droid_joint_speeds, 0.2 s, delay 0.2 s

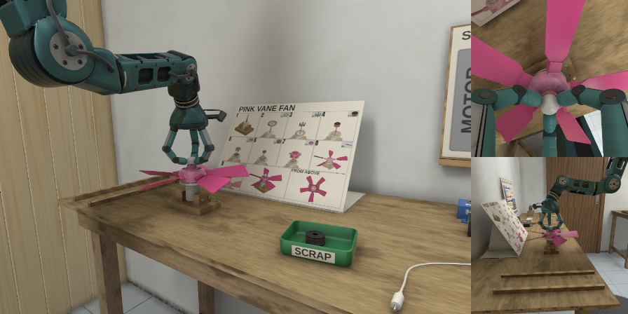R joints -52 9 90 20 -64 148, 310 347 896, 0 0 -100, -16 -99 0, 24, tips 0 -21 135, 17 10 136, -17 10 135. Torso joints 818. Base. Camera 362 -414 1035, 8 98 -16, 100 -9 -3

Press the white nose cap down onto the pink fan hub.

[0.00, 0.00, 0.03, -0.01, -0.03, 0.01, 0.81, 0.000, -0.002, 0.005, 0.000, 0.000, 0.000, -0.003, 0.002, 0.005, 0.000, 0.000, 0.000, 0.00]
